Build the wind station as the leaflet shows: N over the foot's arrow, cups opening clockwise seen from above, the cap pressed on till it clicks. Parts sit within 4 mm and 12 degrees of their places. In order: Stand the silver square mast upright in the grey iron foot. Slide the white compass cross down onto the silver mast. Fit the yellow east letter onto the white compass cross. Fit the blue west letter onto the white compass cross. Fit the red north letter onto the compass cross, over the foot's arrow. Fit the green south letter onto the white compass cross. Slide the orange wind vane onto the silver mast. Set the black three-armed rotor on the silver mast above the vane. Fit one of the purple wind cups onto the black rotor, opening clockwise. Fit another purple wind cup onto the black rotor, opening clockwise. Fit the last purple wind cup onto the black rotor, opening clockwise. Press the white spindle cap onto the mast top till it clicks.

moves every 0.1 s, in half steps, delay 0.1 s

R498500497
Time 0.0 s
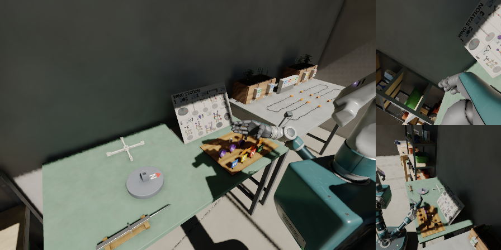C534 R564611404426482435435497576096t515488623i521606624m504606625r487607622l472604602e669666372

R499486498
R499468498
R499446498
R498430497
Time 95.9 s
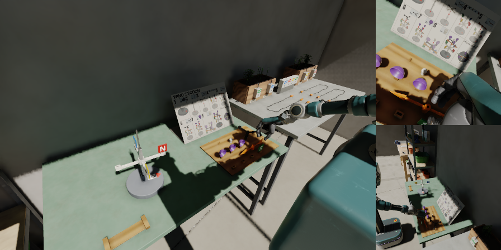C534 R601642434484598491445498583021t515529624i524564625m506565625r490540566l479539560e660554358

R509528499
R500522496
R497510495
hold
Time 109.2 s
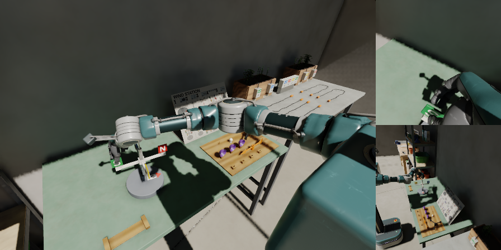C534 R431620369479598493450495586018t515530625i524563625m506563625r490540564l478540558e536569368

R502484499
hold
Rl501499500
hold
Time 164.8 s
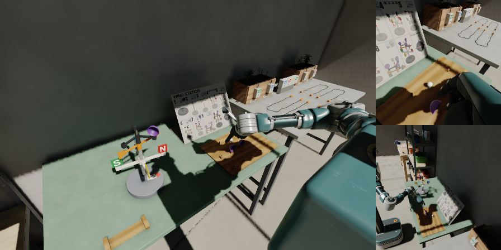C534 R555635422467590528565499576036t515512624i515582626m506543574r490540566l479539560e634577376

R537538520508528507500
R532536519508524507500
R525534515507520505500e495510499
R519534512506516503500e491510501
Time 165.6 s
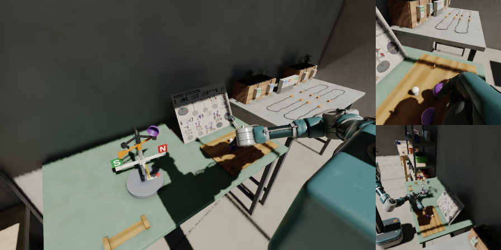C534 R564650429471585544582499557036t515512624i515582626m506543574r490540566l479539560e633583375

hold
hold
R498512501
R495526503497498499500
R493534504
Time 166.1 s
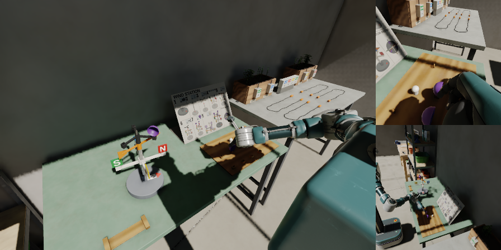C534 R564651430471585544582499557036t515512624i515582626m506543574r490540566l479539560e632584375

R494532506
R496526505
R497518502
R499510498
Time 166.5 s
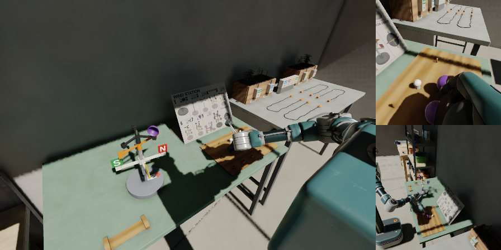C534 R562659431471586542582500558036t515512624i515582626m506543574r490540566l479539560e629588375

hold
hold
Rt500503500i500498500
Rt500505500i500496500
Ri500495500
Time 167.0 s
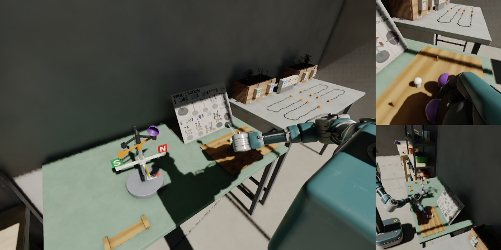C534 R562660431471586542582500558035t515513624i515581626m506543574r490540566l479539560e628588374

Rt500504500i500495500
Rt500504500i500495500
Rt500504500i500494500
Rt500504500i500494500
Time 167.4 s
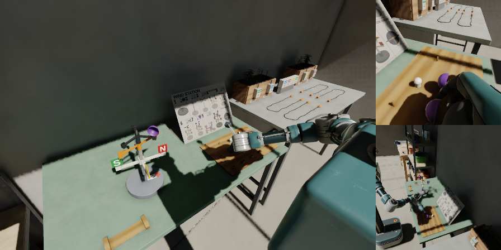C534 R562660431471586542582500558027t515518625i515575626m506543574r490540566l479539560e628588374

Rt500504500i500494500
Rt500501499i500497499
Rt500504499i501495499m500500498r500500498l500500498
R499496498m500500497r500500497
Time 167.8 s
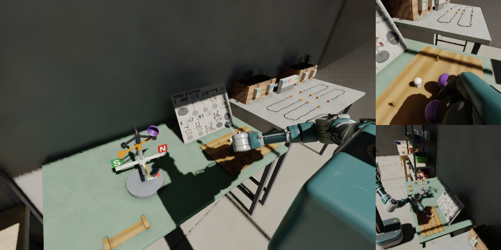C534 R562660431471586542582500558024t515519624i515572626m506543574r490540566l479539560e629588374

R499490498t500506499i500495499m500500497l500500497
R501482497m500500497r500500497
R501470497r500501498l500501498
R501462497m500500498r500501498
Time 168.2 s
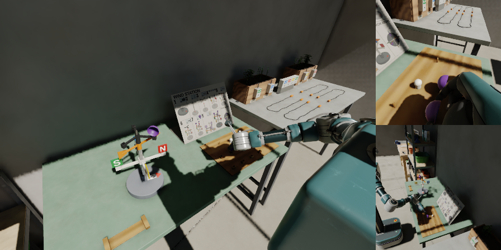C534 R562657431471586542582500558023t515520624i515571625m506543570r490540562l479539557e629588374

R499460498e507482505
R499464498e506480506
R499478498
hold
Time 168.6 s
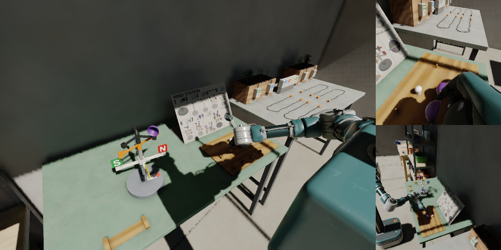C534 R562649431471586542582499558023t515520624i515571625m506543569r490541561l478540556e631584375

hold
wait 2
R493482495500498500500
R484466493500494500500
R468456489500488500500
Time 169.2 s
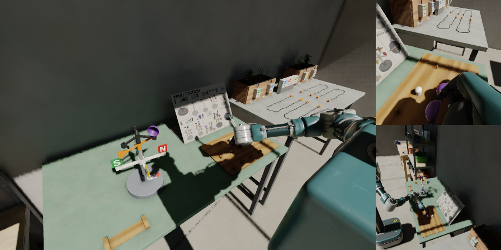C534 R561647431470586542581500559023t515520624i515571625m506543569r490541561l478540556e631583376

R454454485500484500500
R435448480501480502500
R424444477499476503500
R416442475499472503500e472488519
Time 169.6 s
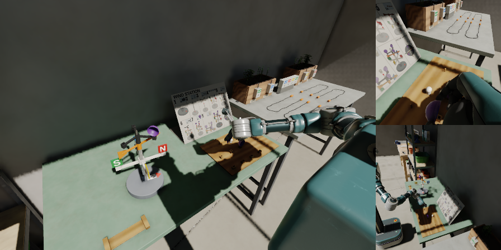C534 R553639428466586538574500567023t515520624i515571625m506543569r490541561l478540556e629582377

R410442474498468501500m500501499r500501499l500500499
R408442473498466501500
R408444473498464501500i501494500
R409444475499462503500
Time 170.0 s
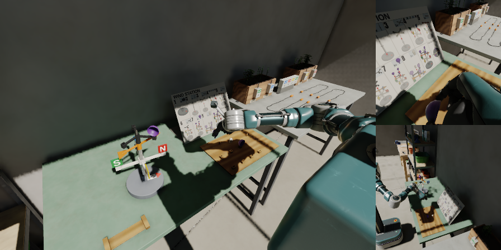C534 R534627423457586529558501582023t515520624i515571625m506544568r490542560l478540555e622580381

R408444473498462504500e462484518
R408446473497462502500
R406446474497460502500
R405448472497460502500
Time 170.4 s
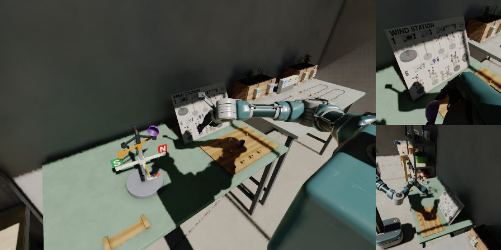C534 R512614416450585513530504595023t515520624i515571626m506544568r490542560l478540555e610577386

R405448472498462501500e446482515
R403450473498462501500e439476515
R403450473498462501500
R403450473497462502500
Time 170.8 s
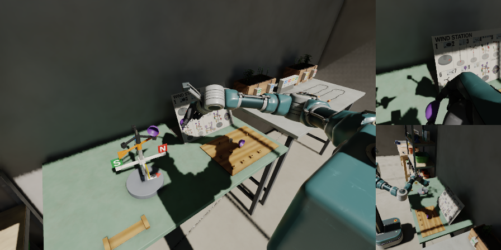C534 R491603410448585496502505600023t515520624i515571626m506544568r490542560l478540555e597573389

R402452471497464502500
R404454470498466501500
R405456472498468501500e420472498
R410460474498472501500
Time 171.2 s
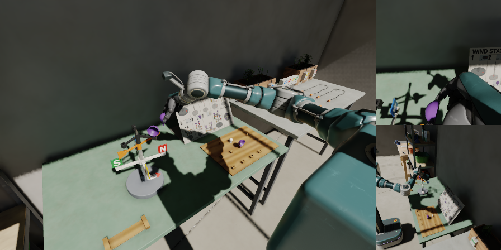C534 R473595405450585483479507597023t515520624i515571626m506544568r490542560l478540555e585571389

R419466476498476501500
R429472477498480501500
R435476480498482501500t501506500
R445486481500486500500
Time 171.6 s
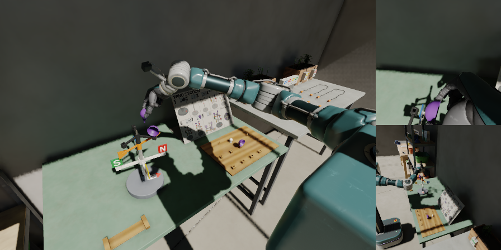C534 R456587400454584472461509592023t515520624i515571626m506544568r490542560l478540555e569566387

R453496483500490500500
R472510488
R490518494501498502500
R501514497
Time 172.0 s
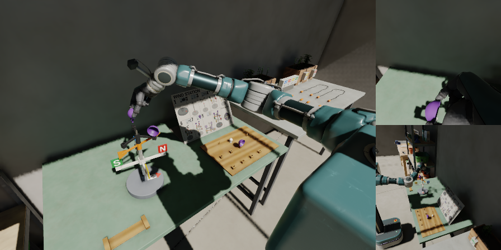C534 R446586397457584468454509588023t515520625i515571626m506544568r490542560l478540555e560564384

R501504497
hold
hold
hold
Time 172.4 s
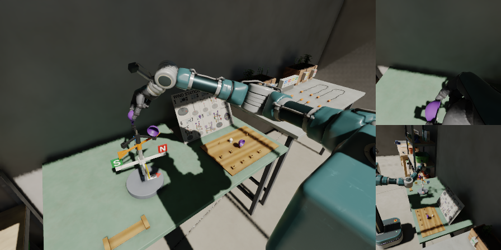C534 R446588397456584469453509588023t515520625i515571626m506544568r490542560l478540555e560566384

R502504496
R504506495499500498500
R502508496
R501510497
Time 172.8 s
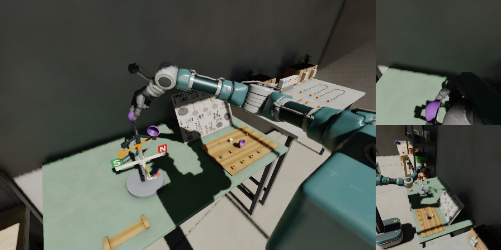C534 R447589397456584468453509588023t515520625i515571626m506544568r490542560l478540555e561566384

R500512496
R500510496
R500508496500498500500
R501508497
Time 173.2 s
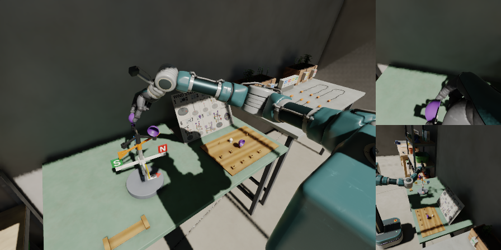C534 R447592397457584468453509588023t515520625i515571626m506544568r490542560l478540555e561568384

R499508498
R498506497500498500500
hold
hold
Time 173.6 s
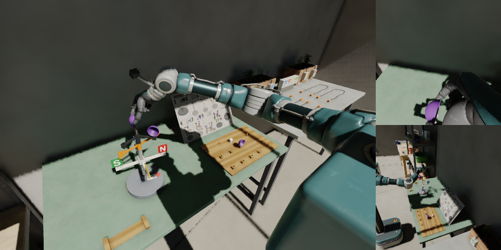C534 R446593397457584467452510587023t515520625i515571626m506544568r490542560l478540555e561568384

hold
Rt501503499i500497499
Rt501500500i500499500
Rt500499500i500501500
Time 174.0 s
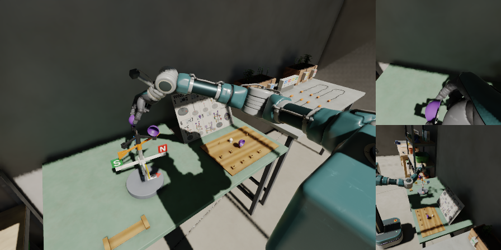C534 R446593397457584467452510587024t516519624i515571626m506544568r490542560l478540555e561568384

Rt499498500i500502500
Rt499498500i500502500
Rt500497500i500503500
Rt500493500i500509500m500500503r500500502l500500502
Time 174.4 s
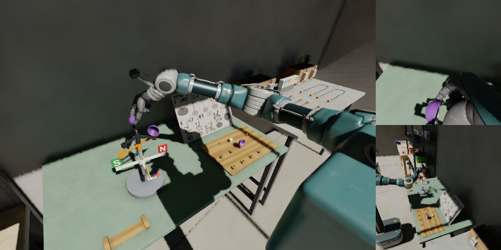C534 R446593397457584467452510587027t515517625i515573626m506544568r490542560l478540555e561568384

Rt500494500m500499504r500498503
Rt500497500m500499505r500499504l500500503
Rm500500504r500499503
R501492497i500500499e498492501
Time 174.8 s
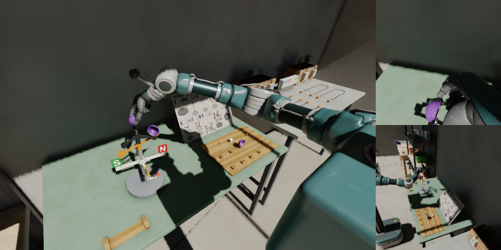C534 R446593397457584467452510587036t515512625i515582626m506543572r490540564l478540557e561568384

R501476497r500500502l501500501e499480503
R506460499500502500500
R514454501502504499500
R536466509502508496500l500499501
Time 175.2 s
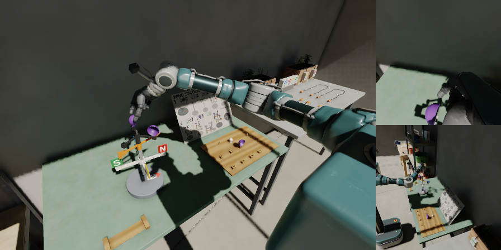C534 R447588397457584467453510588036t515512625i515581625m506544574r490540566l479540558e561565384

R562492519505514493500
R586516528506520490500t500499500
R594528531507522489500
R597534531506526487500e566502515
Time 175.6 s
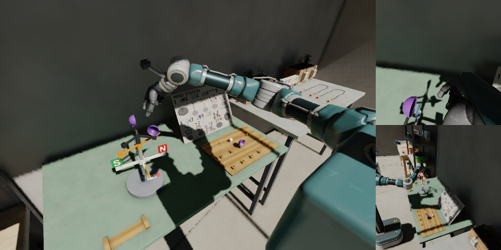C534 R461587403458587475464509593036t515512625i515582625m506544574r490540566l478539559e570564387

R596536530505528485500
R596536530506528483500
R593538529505530481500
R593538532503532482500
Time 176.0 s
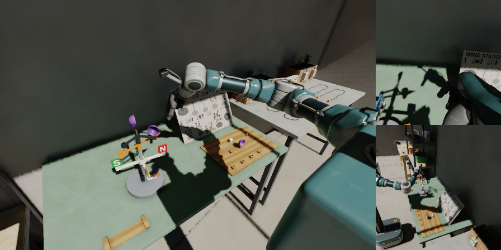C534 R482595410464592487484507598037t515511625i515582625m506544574r490540566l478539559e585565390

R593540532502532480500
R593542529502532480500e539498500
R592542530502534480500
R593540532500534479500
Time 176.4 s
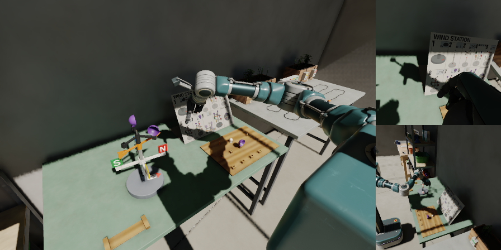C534 R502605418475597496509506599037t515511625i515582625m506544574r490540566l478539559e594566390

R593542532498534480500
R593544532498534480500
R590544531497534479500
R590544531495534480500e521504497
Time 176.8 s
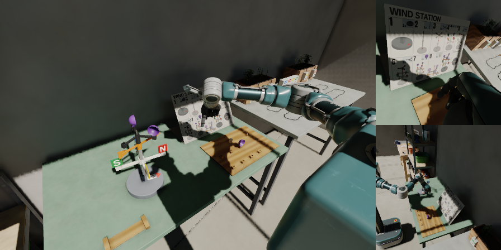C534 R523614425488599499534505594037t515511625i515582625m506544574r490540566l478539559e602568389

R590546531493534481500
R591544533494532482500
R591546533493530483500
R591548533493530483500
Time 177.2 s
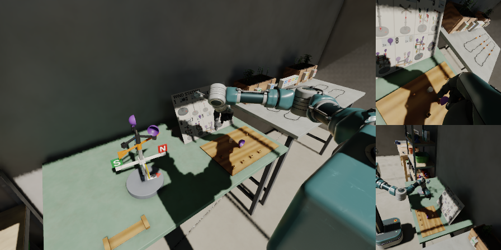C534 R542624433501600496556503583037t515511625i515582625m506544574r490540566l478539559e606569388

R590550531492530486500e511512496
R584548530493526488500e511508496
R579546528493524488500e509508495
R571542523494520490500
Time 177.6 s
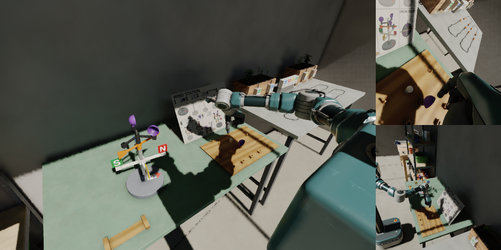C534 R563636441510599488574501568037t515511625i515582625m506544574r490540566l478539559e611572387

R562540519493516492500
R552538514494514494500
R541536511497512495500
R526534505498508497500
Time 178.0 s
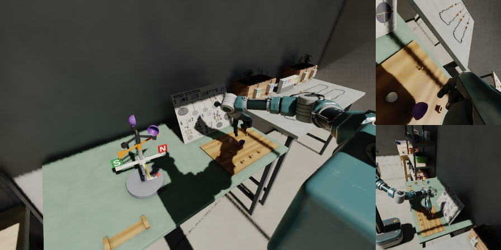C534 R574644444512598482580501560037t515511625i515582625m506544574r490540566l478539559e611574386

R512530500
R502522496
R500510496
R500500496
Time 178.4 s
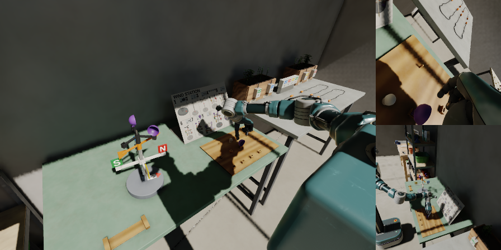C534 R577650445513597481581500558037t515511625i515582625m506544574r490540566l478539559e610577386

hold
hold
R502514496
R504532495499502503500
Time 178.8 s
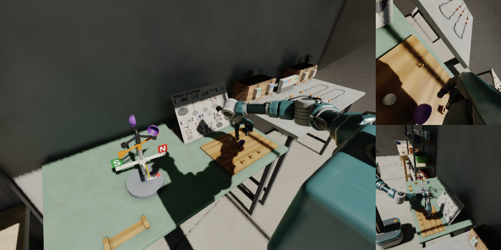C534 R577650445513597482581500558037t515511625i515582625m506544574r490540566l478539559e610577386

R503540494
R503536494
R500530493500500500500
R501522495
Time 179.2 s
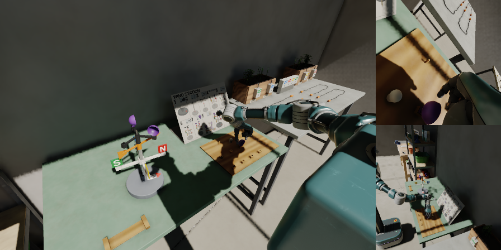C534 R577658444512597481582502557037t515511625i515582625m506544574r490540566l478539559e609581385

R501510497
R501502497
hold
Rt500502500i500497501
Rt500505500i500495501
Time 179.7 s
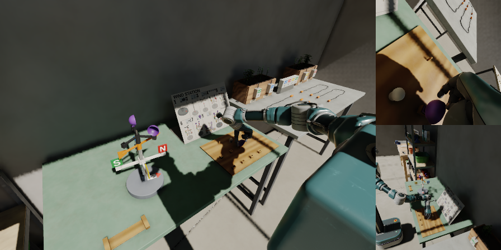C534 R578660444512597481582502557036t515511625i515581625m506544574r490540566l478539559e608582384

Ri500495500
Rt500504500i500495500
Rt500504500i500494500
Rt500504500i500495500
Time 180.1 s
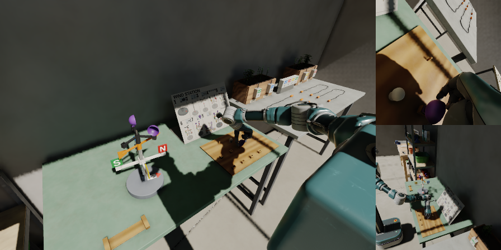C534 R578660444512597481582502557029t515516625i515576626m506544574r490540566l478539559e608582384

Rt500504500i500494500
Rt499500500i500498500
Rt500504499i500494499m500500499r500500499l501500499
Rm500500497r500500497l501501498
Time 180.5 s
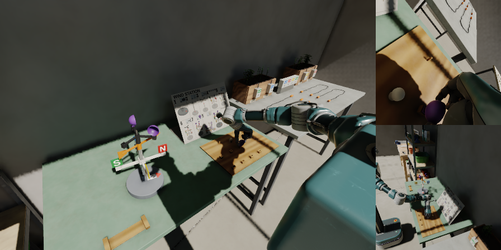C534 R578660444512597481582502557026t515518625i515572626m506544574r490540566l478539559e608582384

Rt500506499i500494499l501500497
R498490497m500500497r500500497
R498480497m500500497r500501498l500500498
R501468497r500501498e506482506
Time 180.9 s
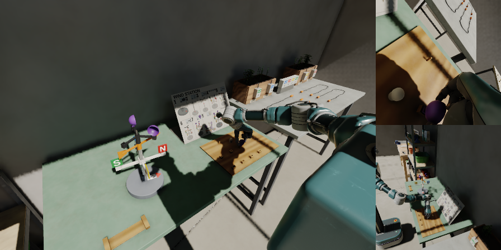C534 R578659444512597481582501557024t515518624i515571626m506544570r490540562l479539556e609582384

R501462497
R501460497
R498466497
R499478498
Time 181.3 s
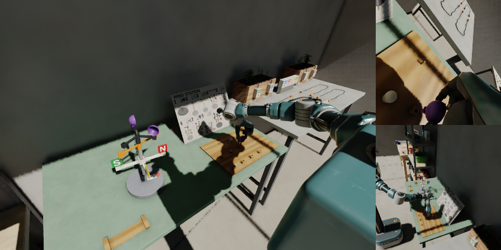C534 R578652444512597481582502557024t515518624i515571626m506544569r490541561l479540555e611578385

hold
R501498497
hold
R498496497500498500500
R493482492500494500500
